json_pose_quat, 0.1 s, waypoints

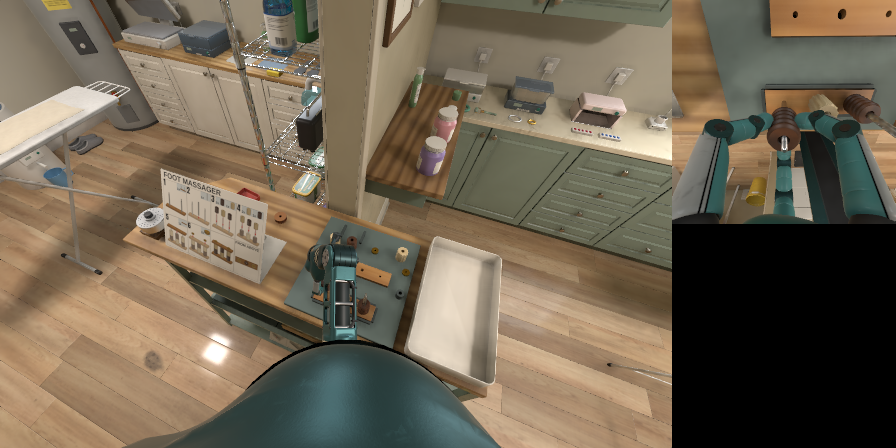R 463 86 122, -1 0 -100, -72 -69 0, 31, tips 0 -24 152, 20 12 151, -21 12 152. Base. Camera 104 9 886, 60 7 -79, 12 -99 0
{"arm": {"position": [0.463, 0.086, 0.122], "rotation": [0.002, 0.920, -0.392, -0.002], "gripper": 0.031, "thumb": [0.000, -0.024, 0.152], "index": [0.020, 0.012, 0.151], "middle": [-0.021, 0.012, 0.152]}, "base": [0.000, 0.000, 0.000]}

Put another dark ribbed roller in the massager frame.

{"arm": {"position": [0.463, 0.086, 0.079], "rotation": [0.002, 0.922, -0.388, 0.000], "gripper": 0.016, "thumb": [0.000, -0.004, 0.143], "index": [-0.002, -0.001, 0.139], "middle": [0.005, -0.001, 0.138]}, "base": [0.000, 0.000, -0.001]}
